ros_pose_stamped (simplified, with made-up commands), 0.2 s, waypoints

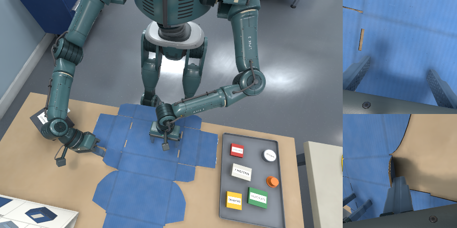R 601 -168 51, 14 58 -80, 9 -81 -57, 0. L 496 58 16, 21 0 -98, -1 -100 0, 95. Base. Camera 688 119 757, -41 -7 -91, -18 98 1
right_pose: {position: {x: 0.6006, y: -0.1679, z: 0.0506}, orientation: {x: -0.949, y: -0.023, z: -0.080, w: 0.304}}
right_gripper: {position: 0.0000}
left_pose: {position: {x: 0.4961, y: 0.0578, z: 0.0164}, orientation: {x: 0.995, y: -0.005, z: 0.103, w: 0.000}}
left_gripper: {position: 0.0954}
base: {forward: 0.0000, left: 0.0000, turn_left: 0.000}

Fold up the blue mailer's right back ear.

right_pose: {position: {x: 0.6032, y: -0.1378, z: 0.0624}, orientation: {x: -0.949, y: -0.022, z: -0.080, w: 0.305}}
right_gripper: {position: 0.0009}
left_pose: {position: {x: 0.4953, y: 0.0582, z: 0.0006}, orientation: {x: 0.995, y: -0.004, z: 0.101, w: -0.001}}
left_gripper: {position: 0.0955}
base: {forward: 0.0001, left: 0.0000, turn_left: 0.000}
